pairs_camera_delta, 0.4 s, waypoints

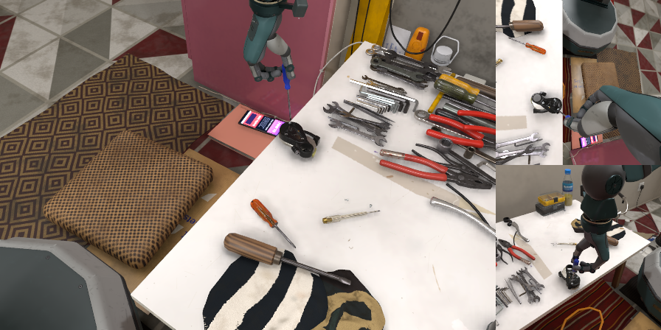R 74 -183 859, 61 41 68, -77 51 38, 0, tips 29 42 123, 18 60 107, 4 48 121. Camera 1086, 0 -64 -76

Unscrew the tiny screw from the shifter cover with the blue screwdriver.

position x=+7 y=+4 z=-6 rotation rx=+8.4 ry=+30.1 rz=+29.5 thumb thumb_x=-5 thumb_y=+2 thumb_z=+0 index index_x=+0 index_y=+0 index_z=+0 middle middle_x=+0 middle_y=-2 middle_z=-1
